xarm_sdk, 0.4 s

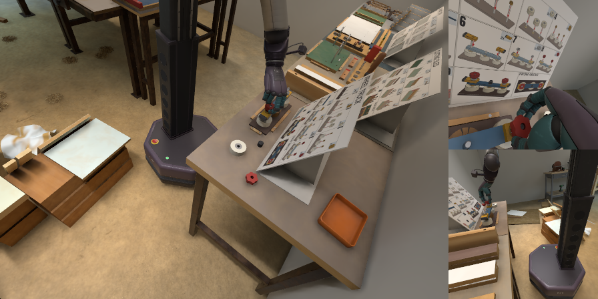R 487 25 921, 0 0 -100, 89 -45 0, 30, tips 14 23 124, 23 68 125, 6 69 125, -10 42 56, -22 42 51. Base. Camera 794 -558 1412, -39 49 -78, 62 76 17
arm.set_servo_cartesian([487.1, 24.7, 920.6, 179.8, 0.2, 63.2])
arm.set_gripper_position(269)
arm.move_thumb(13.5, 23.1, 124.4)
arm.move_index(23.4, 67.6, 125.0)
arm.move_middle(5.6, 69.3, 125.1)
arm.move_ring(-10.4, 42.5, 55.8)
arm.move_little(-21.9, 41.6, 51.0)
base.move(0.0, 0.0, 0.0)

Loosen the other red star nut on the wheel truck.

arm.set_servo_cartesian([485.8, 24.9, 921.0, 179.9, -0.2, 124.2])
arm.set_gripper_position(133)
arm.move_thumb(15.5, 51.8, 115.3)
arm.move_index(21.9, 55.5, 121.4)
arm.move_middle(5.5, 55.8, 120.2)
arm.move_ring(-10.6, 42.7, 55.5)
arm.move_little(-21.5, 41.5, 50.9)
base.move(0.0, 0.1, 0.0)
